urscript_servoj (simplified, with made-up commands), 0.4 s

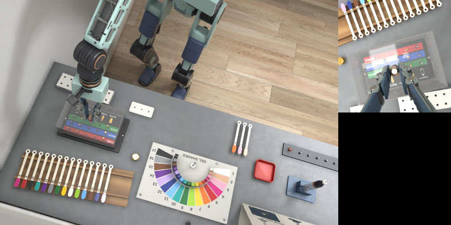R joints -1 48 0 80 6 37 -20, 688 24 124, 25 6 -97, 28 -96 1, 20. Torso joints 395. Base. Camera 942 356 1161, -37 -10 -92, -53 84 11
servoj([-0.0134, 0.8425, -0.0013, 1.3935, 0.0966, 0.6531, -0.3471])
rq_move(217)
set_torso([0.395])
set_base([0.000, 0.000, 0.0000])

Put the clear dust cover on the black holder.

servoj([-0.0082, 0.8490, 0.0045, 1.3930, 0.0983, 0.6490, -0.3538])
rq_move(255)
